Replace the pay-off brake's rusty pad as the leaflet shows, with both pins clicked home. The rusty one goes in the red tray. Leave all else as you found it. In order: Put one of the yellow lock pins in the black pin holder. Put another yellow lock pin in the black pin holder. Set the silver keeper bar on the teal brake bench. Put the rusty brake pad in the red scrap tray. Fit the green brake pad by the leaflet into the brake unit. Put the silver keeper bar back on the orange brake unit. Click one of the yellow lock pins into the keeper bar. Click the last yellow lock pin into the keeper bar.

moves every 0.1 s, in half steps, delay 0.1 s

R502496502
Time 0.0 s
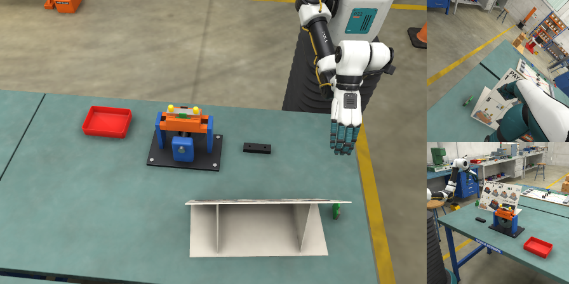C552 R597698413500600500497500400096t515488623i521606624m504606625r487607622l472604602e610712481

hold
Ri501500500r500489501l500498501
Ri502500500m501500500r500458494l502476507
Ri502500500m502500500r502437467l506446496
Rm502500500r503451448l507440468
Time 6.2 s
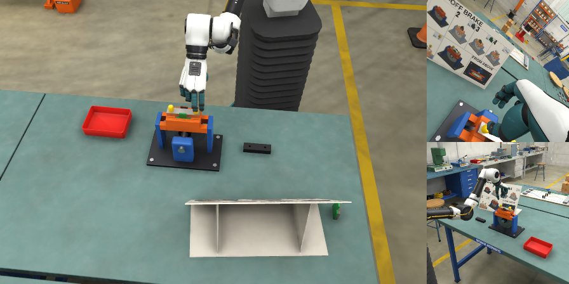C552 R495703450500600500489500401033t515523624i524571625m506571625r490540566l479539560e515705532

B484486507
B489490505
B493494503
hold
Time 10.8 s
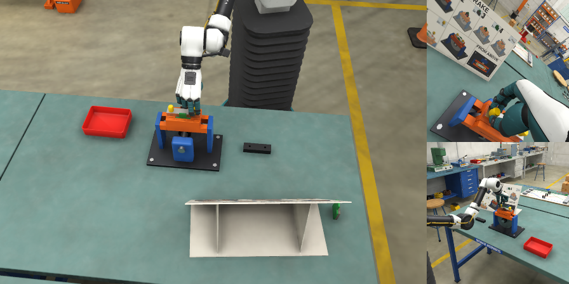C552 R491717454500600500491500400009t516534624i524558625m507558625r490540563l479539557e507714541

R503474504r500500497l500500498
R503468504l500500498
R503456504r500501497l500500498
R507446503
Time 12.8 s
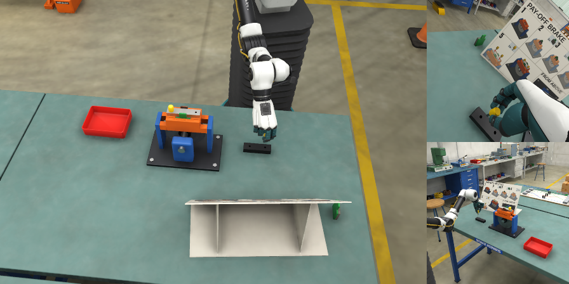C552 R553748451500600500517500401008t516535624i524559625m505558625r490543556l478542551e546728548

R503514504498500500500
R501508504
hold
hold
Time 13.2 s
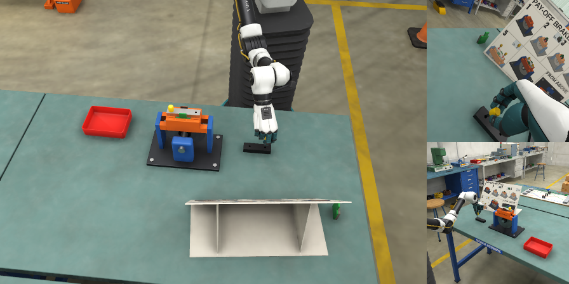C552 R553751451500600500517500402008t516535624i524559625m505558625r490543556l478542551e546730549

hold
R500500502
R498504502
R501510504
R500514502
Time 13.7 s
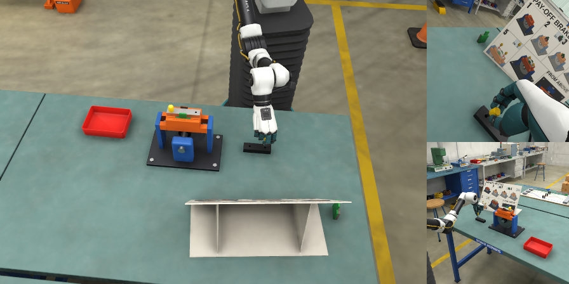C552 R553753451500600500517500402008t516535624i524559625m505558625r490543556l478542551e546731550

R502524502
R501528504
R501520504
hold
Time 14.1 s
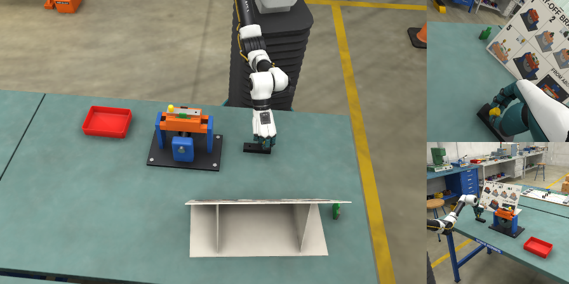C552 R553758451500600500517500402008t516535624i524559625m505558625r490543556l478542551e546732551

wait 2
R502494502t501512496i498494498m500495498
Rt500501500i500499500m500499500
R502492502t500498500i500502500m500502500
R502490502t500496500i500504500m500504500
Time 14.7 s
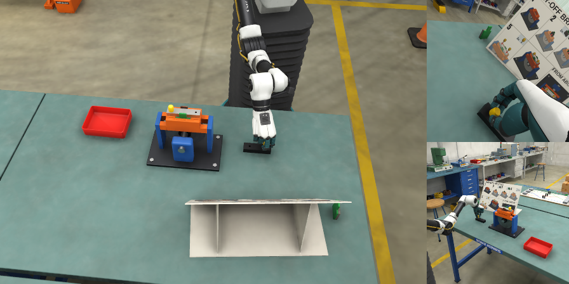C552 R553758451500600500517500401010t516534624i524560625m505558625r490543556l478542551e546732551

R502472502t500490500i500510500m500511500r500499502l500499501
R498454502t500490500i500511500m500512500r500500504l501497503
R478438504500502500500t500494500i500507500m501508500r500499504l501498505
R454434503i499502500
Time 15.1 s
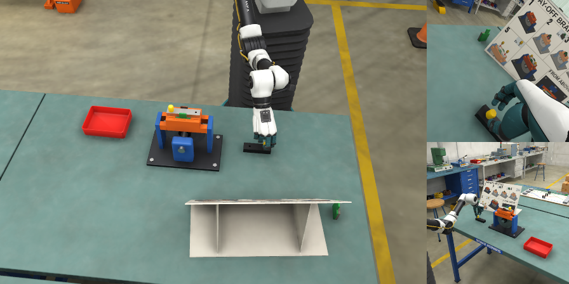C552 R553754451500600500517500402029t516525624i525569625m505568625r490542558l478540552e546731550

R429430502500504500500r500497504l500500502
R415430503500506500500t499500500r500498504l500500502
R407430502500508500500r500499505
R407430502500506500500r500500502l501500502
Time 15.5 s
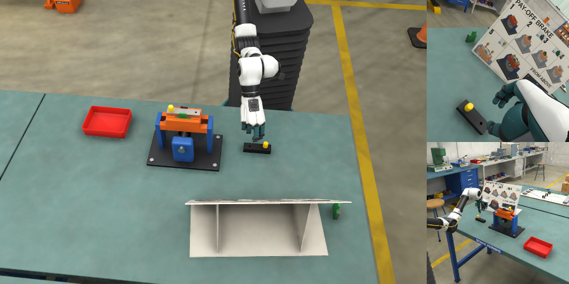C552 R539740451500600500514500401033t515523624i524571625m506571625r490540563l478539556e537727546

R407430502500506500500r500500502
R407428504500506500500l500500502
R407430504500506502500
R405432504500506502500l500500501
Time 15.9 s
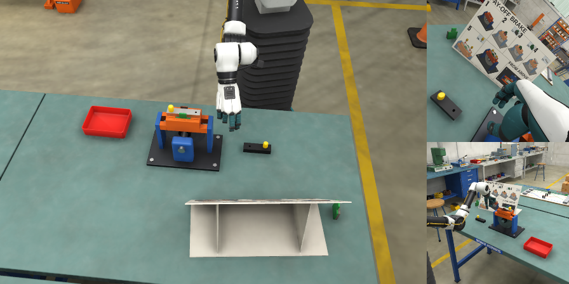C552 R519726451500600500510499400033t515523624i524571625m506571625r490540566l479539558e524721541

R405438504500508500500
R400442508500510500500
R396452512500512500500
R396462519500514500500
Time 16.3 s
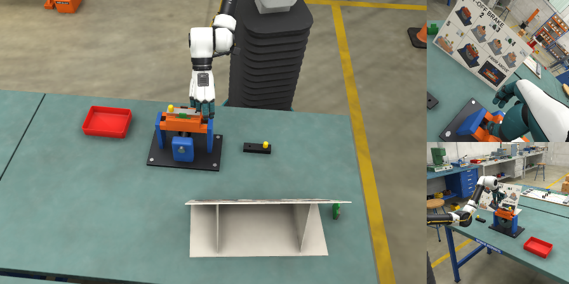C552 R498714451500600500504500400033t515523624i524571625m506571625r490540566l478539559e511711539

R394472521500514500500
R400482522500514500500
R428506518500510502500
R463530511498506502500
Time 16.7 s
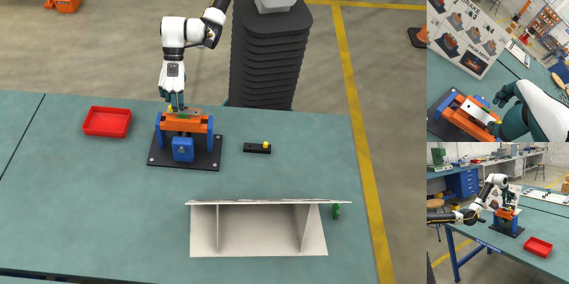C552 R476708455500600500494500400033t515523624i524571625m506571625r490540566l478539559e499704540

R489536506
R498528502500502500500
R502516502
R503508504
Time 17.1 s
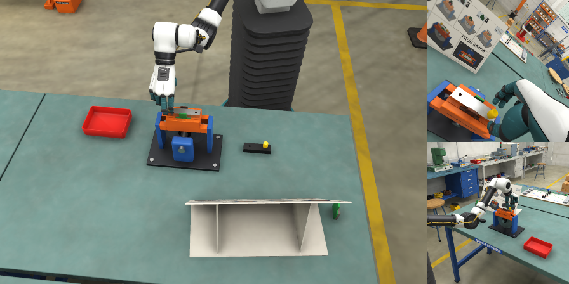C552 R471715456500600500491500400033t515523624i524571625m506571625r490540566l478539559e495708544

R503502504
hold
hold
hold
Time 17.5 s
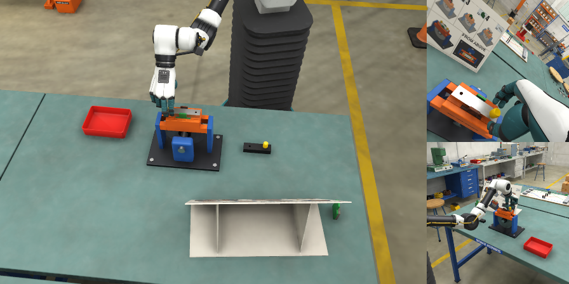C552 R471717456500600500491500400033t515523624i524571625m506571625r490540566l478539559e495709544

Rt500505500i500495500m500495500
hold
Rt500505500i500495500m500495500
Rt500504500i500495500m500495500
Rt500504500i500495500m500495500
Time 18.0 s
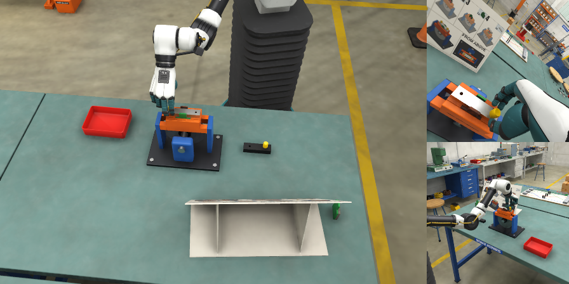C552 R471717456500600500491500400022t515528624i524565625m506566625r490540566l478539559e495709544

Rt500504500i500495500m500495500
Rt500504500i500495500m500495500
Rt500499500i500495500m500495500
Rt500499500i500494500m500498500
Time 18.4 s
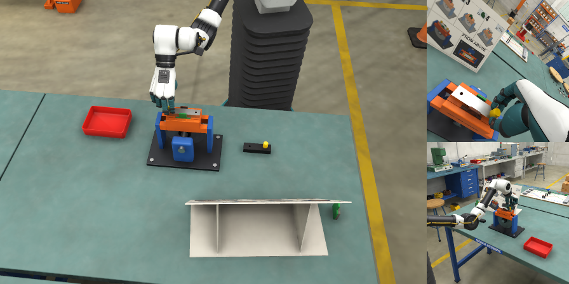C552 R471717456500600500491500400013t515531625i524559626m506560626r490540566l478539559e495709544

Rt501507498i500497499m500498499r500500499
Rt502517495i499495497m500495497r500500497l501501498
Rt502524492i498492496m500491495
R503492504t501518494i498493497m500493496r500500497l501500497
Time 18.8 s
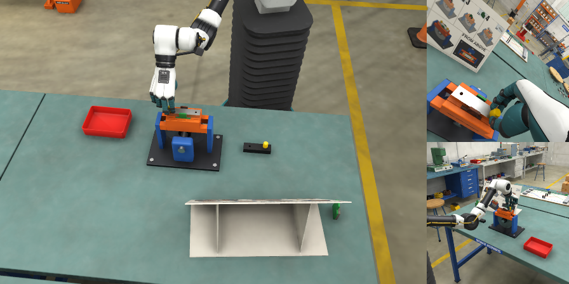C552 R471717456500600501491500400010t515533624i524557625m506559625r490540565l479540558e495709544

R502484502m499492497r500500497l500500498
R500478502t501517494i498492497m499491496r500500497l500500498
R501472504t502520493i498491497m499490496r500500497l500501498
R501462504t502522491i498490496m499489494r500500497l501501498
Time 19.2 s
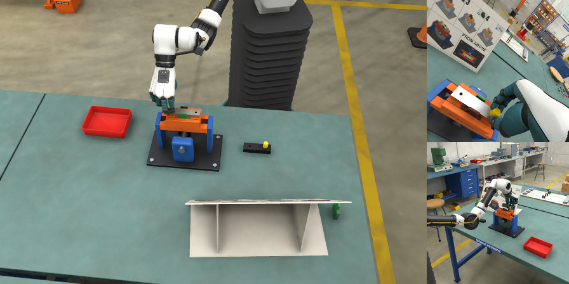C552 R471716456500600501491501400009t515533624i524558625m506559625r490540561l479540555e495709544

R503448504t502523491i498489496l500501498
R517442503498498500500t502524491i498488496m500488494r500501497l500501498
R545454501500494500500t502523491l500500498
R573470498500492500500
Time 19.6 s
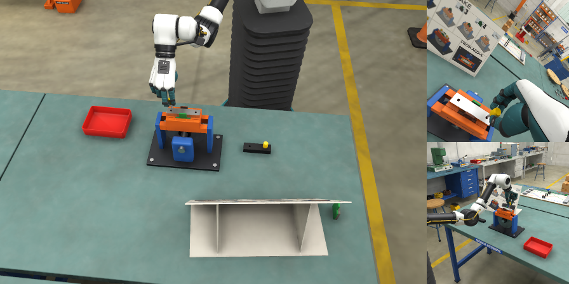C552 R473707456500600500492500400008t515534624i524557625m506558625r490540558l478541552e497704541

R599484495500490500500r500501499l500501499
R613500496502488500500
R616510498502486500500
R610524499500488500500r499502499
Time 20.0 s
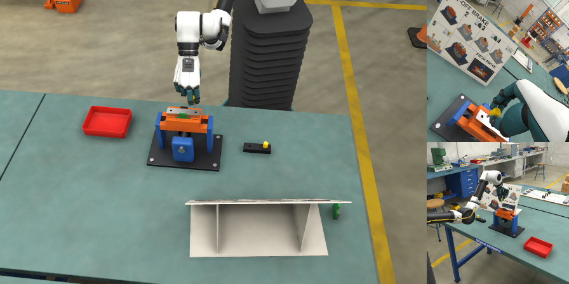C552 R493705455500600500499500400008t515534624i525557625m507558625r490541557l478542551e507706538

R604540498500488500500
R593558498500490500500
R583572498500490500500
R577582497500492500500
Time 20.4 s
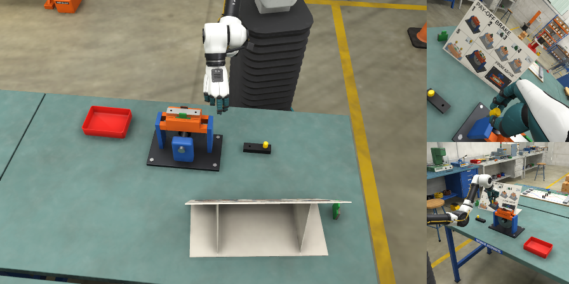C552 R514715454500600500507500400008t515534624i525557625m507558625r490543556l478542551e519714538

R577584497500492500500
R577584499500492500500
R575584499500492500500
R567582499500492500500
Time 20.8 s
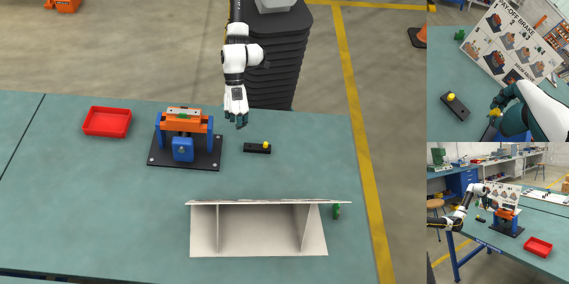C552 R530733453500600500514500401008t515534624i525557625m507558625r490543556l478542551e529724543

R553576500500494500500
R533562502
R515542501498498500500
R504524501
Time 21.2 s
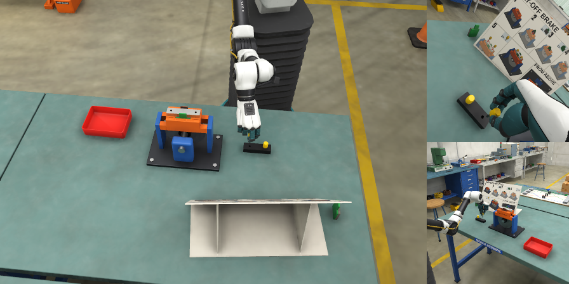C552 R539749452500600501517501401008t515534624i525557625m507558625r490543556l478542551e536731548

R503512504
R503502504
R502498502
hold
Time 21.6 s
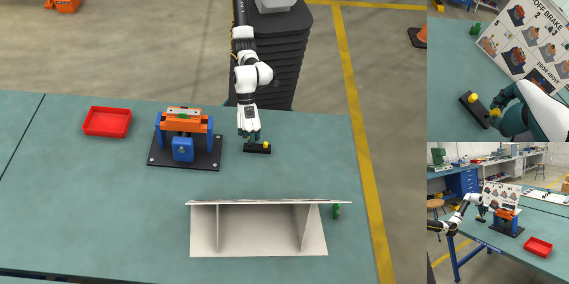C552 R539751452500600500517500402008t515534624i525557625m507558625r490543556l478542551e536733550

hold
hold
R501498504496500499500t503523491i496488495
R501502506490500500500
R501510506
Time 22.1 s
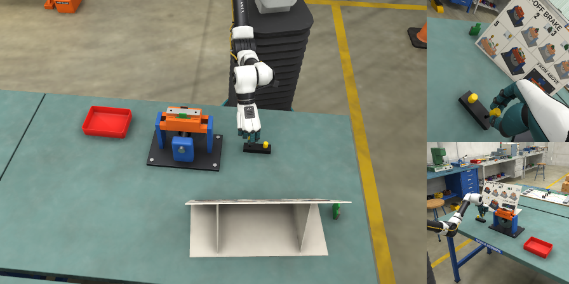C552 R539752452500600498517498402008t515534624i524557625m507558625r490543556l478542551e536733550

R503516504
R502522502
R502528502
R500520502
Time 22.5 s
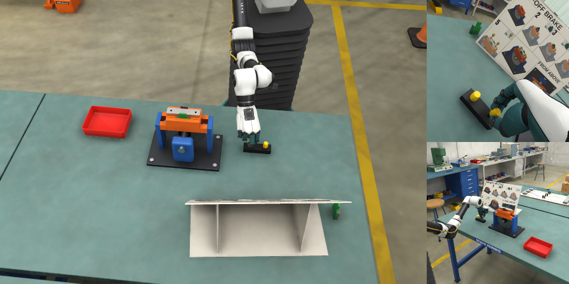C552 R539756452500600496518496402009t515534624i523557625m506558625r490543556l478542551e536736552

hold
hold
hold
Rt501512497i499494498m499494498
R503494504t499500500i500499500m500499500
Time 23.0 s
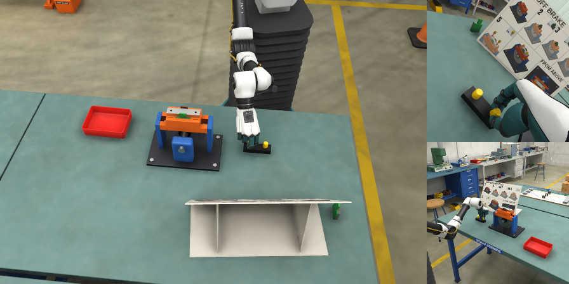C552 R539759452500600496518496402009t515534624i523557625m506558625r490543556l478542551e536737553

R502492502t500498500i500502500m500502500
R502490502t500497500i500504500m501504500
R500476502t500491499i500512499m500511499r500499502l500499501
R498458502t500487499i500516499m500514499r501497503l501498505
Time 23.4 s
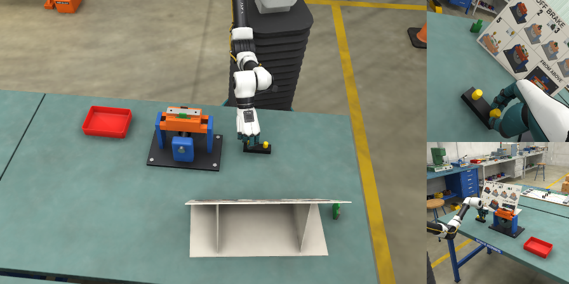C552 R539758452500600496518496402014t515531624i523560626m506561626r490543556l478542551e536736553

R486440503500502500500t500492500i500511500m500509500r500498506l500499503
R468432504500504500500i500504500r500499504l501499505
R446426507500506500500l501499504
R430424506502508500500r500500502
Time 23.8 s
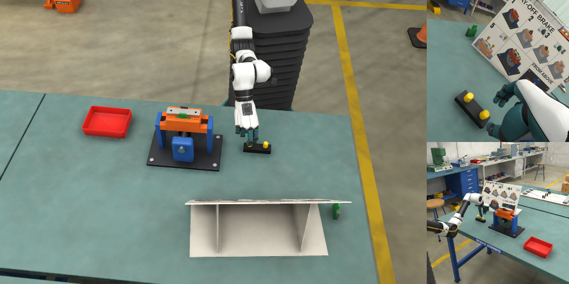C552 R536748453500600495516496401038t515520624i523574625m506573625r490540561l478540555e534734550

R422426507502510500500r500500502l500499502
R420424506502510500500r500500502
R422424507502510500500r500500502l500500501
R424424507502508500500r500500502
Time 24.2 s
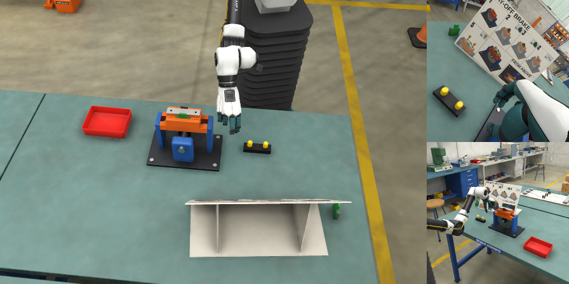C552 R520733453500600497510497401037t515521624i523573625m507573625r490540564l478539559e523727546

R422424507502508500500
R420424506502510500500r500500501
R418428506502510502500
R416434508500510502500
